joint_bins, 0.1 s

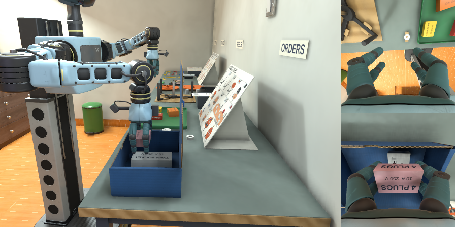R joints 77 78 -79 109 87 -89 -67, 429 -368 71, 0 0 -100, -13 99 0, 65, tips 19 -40 130, 19 41 131, -19 41 131, -19 -40 131. L joints 95 91 -74 133 -75 105 -46, 322 330 191, 0 0 -100, 0 -100 0, 59, tips 19 38 131, 19 -38 131, -19 -38 131, -19 38 131. Torso joints 607. Base. Camera 608 -1039 379, -13 95 -29, 99 13 1

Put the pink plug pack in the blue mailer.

125 127 127 127 126 132 128 114 128 128 128 128 128 128 128 128 128 128 128 128 128 128 128 128 128 128 128 137 128 128 128 128 128 128 128 128 128 128 128 128 128 128 128 128
